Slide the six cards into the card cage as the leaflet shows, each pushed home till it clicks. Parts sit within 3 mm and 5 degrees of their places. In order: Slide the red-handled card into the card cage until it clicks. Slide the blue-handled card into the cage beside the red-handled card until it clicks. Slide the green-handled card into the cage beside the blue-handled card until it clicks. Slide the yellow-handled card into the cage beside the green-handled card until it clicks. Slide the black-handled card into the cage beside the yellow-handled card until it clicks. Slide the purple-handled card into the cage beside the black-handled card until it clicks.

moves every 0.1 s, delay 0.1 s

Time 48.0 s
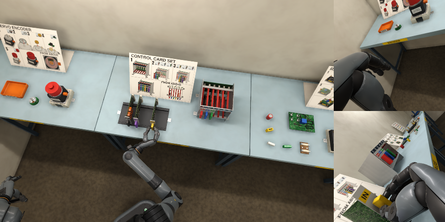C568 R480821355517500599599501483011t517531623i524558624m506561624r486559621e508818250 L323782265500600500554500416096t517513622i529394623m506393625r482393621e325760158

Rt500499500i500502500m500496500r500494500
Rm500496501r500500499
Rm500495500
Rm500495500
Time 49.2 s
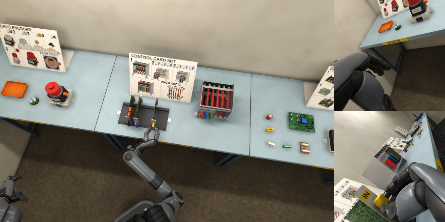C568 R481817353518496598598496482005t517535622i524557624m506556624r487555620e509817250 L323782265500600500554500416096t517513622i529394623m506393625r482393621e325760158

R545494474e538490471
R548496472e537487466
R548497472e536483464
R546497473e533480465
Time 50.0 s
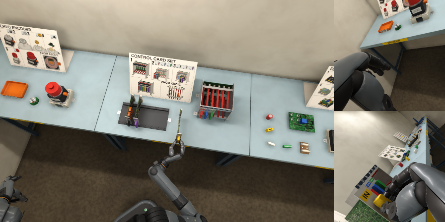C568 R521813330517495598598494482005t517535622i524557624m506556624r487555620e539803222 L323782265500600500554500416096t517513622i529394623m506393625r482393621e325760158

R549497478e518469470
R550498481e514470473
R550499485e511472477
R549499488e509475482
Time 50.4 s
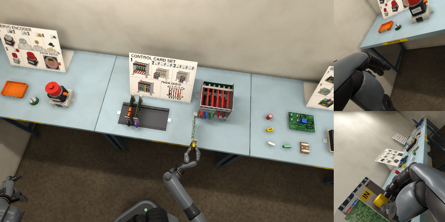C568 R542812321517495598598494482005t517535622i524557624m506556624r487555620e547789208 L323782265500600500554500416096t517513622i529394623m506393625r482393621e325760158

R546499491e507479486
R541499494t507545471i498470483e505483490
R534499496e504487494
R526499496e503491497
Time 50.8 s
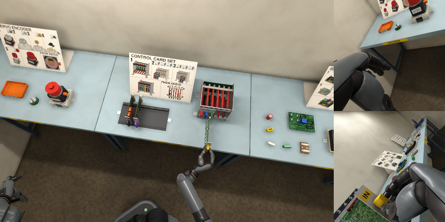C568 R562812318517495598598494482005t517535622i524557624m506556624r487555620e551779201 L323782265500600500554500416096t517513622i529394623m506393625r482393621e325760158

R517499498
R511499499
R505500499
R502500499
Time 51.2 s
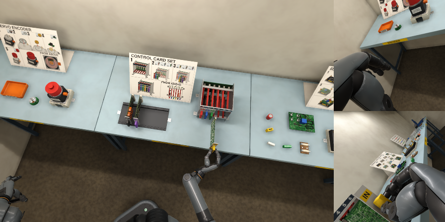C568 R569812317518495598598494482005t517535622i524557624m506556624r487555620e552776200 L323782265500600500554500416096t517513622i529394623m506393625r482393621e325761158

R500500500501501500500
R500499500
hold
hold
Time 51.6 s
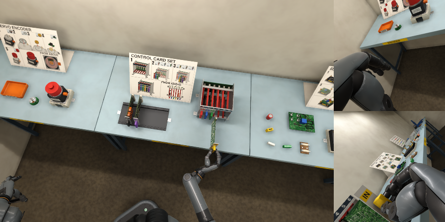C568 R569812317518495598598494481005t517535622i524557624m506556624r487555620e552776200 L323782265500600500554500416096t517513622i529394623m506393625r482393621e325761158

hold
hold
hold
R499499499
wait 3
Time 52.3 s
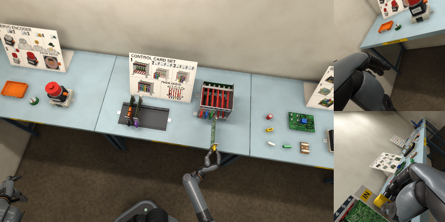C568 R569812317518495598598494481005t517535622i524557624m506556624r487555620e551776200 L323782265500600500554500416096t517513622i529394623m506393625r482393621e325761158

R500500507501501499500
R501500514502501498500
R502500518502501497500
R502501519501502498500t507545472i497469482r500496499
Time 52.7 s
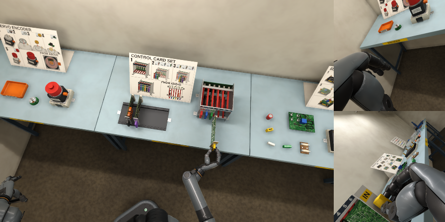C568 R569812321519493598598492480005t517535622i524557624m506556624r487555620e551778203 L323782265500600500554500416096t517513622i529394623m506393625r482393621e325761158

R502500518501501499500
R502499516e502505516
R502499514
R502500512
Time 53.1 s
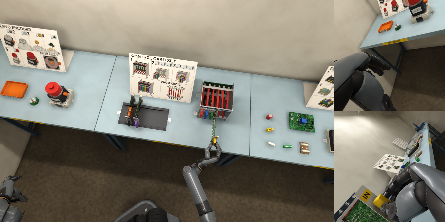C568 R570812328520492598597491479005t517535623i524557624m506556624r487555620e552782209 L323782265500600500554500416096t517513622i529394623m506393625r482393621e325760158

R501500507
hold
hold
hold
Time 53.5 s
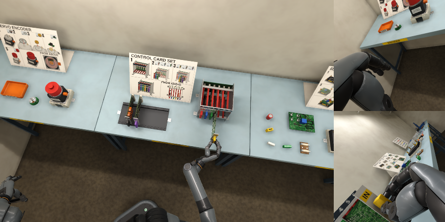C568 R571812331520492598597491479005t517535623i524557624m506556624r487555620e552783212 L323782265500600500554500416096t517513622i529394623m506393625r482393621e325760158

hold
R502499509500501500500r500494498
R503498520
R505499532
